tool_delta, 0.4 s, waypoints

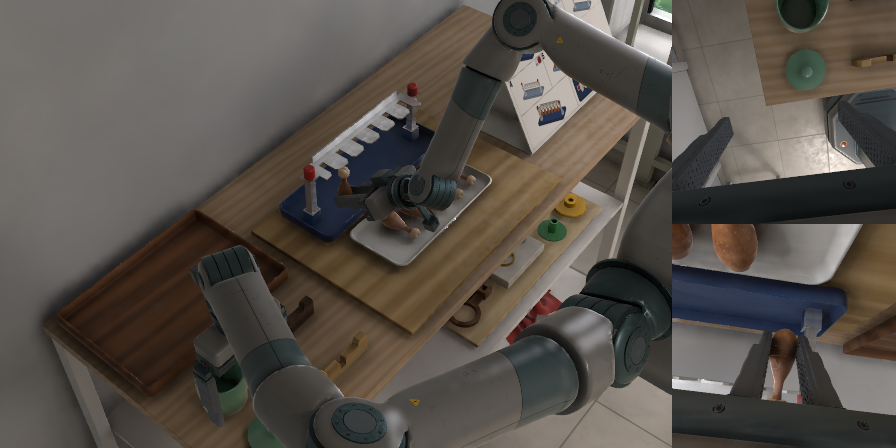R -18 1321 1350, -62 58 53, -65 0 -76, 29. L -169 1173 788, 0 100 0, 66 0 75, 128. Base. Camera 1415, -2 72 69, 100 3 0

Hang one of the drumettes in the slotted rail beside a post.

R491499513500499500498 L500500500500500500500 B500500500
